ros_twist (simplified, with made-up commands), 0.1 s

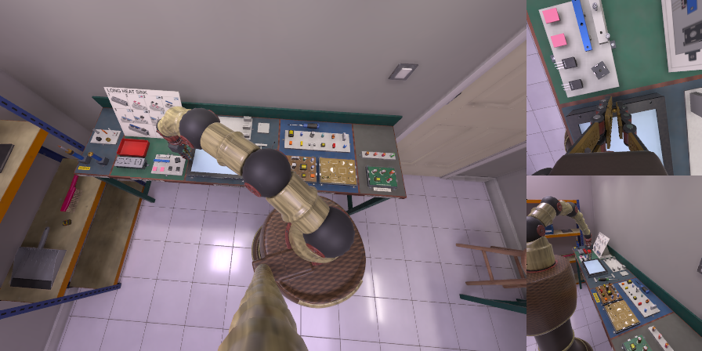R 633 447 38, 0 0 -100, 87 -50 0, 7. Base. Camera 36 184 1053, 34 -10 -93, -27 -96 1

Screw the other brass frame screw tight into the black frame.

twist: {linear: {x: 0.008, y: -0.015, z: 0.000}, angular: {x: 0.00, y: 0.00, z: -2.21}}
gripper: {position: 0.000}
cmd_vel: {linear: {x: 0.000, y: 0.000}, angular: {z: 0.00}}
